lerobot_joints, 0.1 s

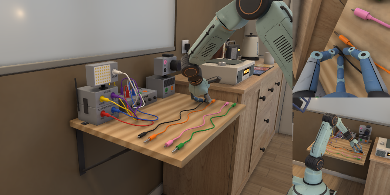R joints 15 18 105 -56 48 -64, 465 -289 16, 0 -68 -73, 0 73 -68, 15, tips 0 -17 147, 14 5 146, -15 6 145. Torso joints 22. Base. Camera 17 776 348, 58 -77 -28, -80 -60 0
{"j1.pos": 14.9, "j2.pos": 17.7, "j3.pos": 104.8, "j4.pos": -55.8, "j5.pos": 47.6, "j6.pos": -63.5, "grip.pos": 11, "thumb_x.pos": 0.0, "thumb_y.pos": -16.8, "thumb_z.pos": 146.7, "index_x.pos": 13.9, "index_y.pos": 5.1, "index_z.pos": 145.7, "middle_x.pos": -14.5, "middle_y.pos": 5.5, "middle_z.pos": 145.3, "t1.pos": 21.5, "forward.pos": 0.0, "left.pos": 0.0, "turn_left.pos": 0.0}

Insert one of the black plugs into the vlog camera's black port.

{"j1.pos": 15.0, "j2.pos": 18.0, "j3.pos": 104.9, "j4.pos": -55.9, "j5.pos": 47.4, "j6.pos": -63.4, "grip.pos": 12, "thumb_x.pos": 0.0, "thumb_y.pos": -16.9, "thumb_z.pos": 146.7, "index_x.pos": 10.4, "index_y.pos": 6.6, "index_z.pos": 145.7, "middle_x.pos": -11.0, "middle_y.pos": 7.0, "middle_z.pos": 146.3, "t1.pos": 21.4, "forward.pos": 0.1, "left.pos": 0.0, "turn_left.pos": 0.0}
